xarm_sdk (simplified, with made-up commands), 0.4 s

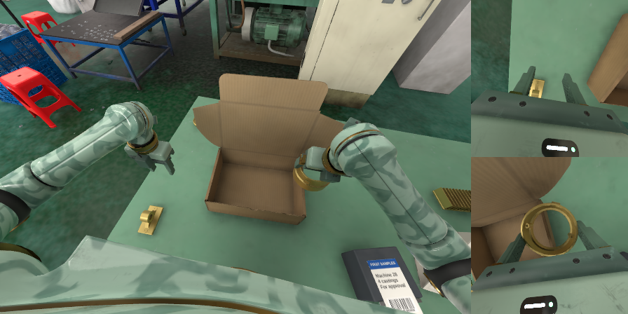R 433 -158 176, 41 0 -91, -2 -100 -1, 96. L 371 302 122, 1 0 -100, 0 -100 0, 54. Base. Head 11 54. Camera 123 14 608, 57 12 -81, 20 -98 0
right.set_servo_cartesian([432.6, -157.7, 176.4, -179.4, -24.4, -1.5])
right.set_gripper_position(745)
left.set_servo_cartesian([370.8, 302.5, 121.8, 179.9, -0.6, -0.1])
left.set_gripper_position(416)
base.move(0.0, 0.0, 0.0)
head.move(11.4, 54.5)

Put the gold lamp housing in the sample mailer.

right.set_servo_cartesian([447.5, -65.0, 175.5, -179.1, -24.9, 1.5])
right.set_gripper_position(668)
left.set_servo_cartesian([370.8, 302.6, 121.9, 179.8, -0.6, -0.1])
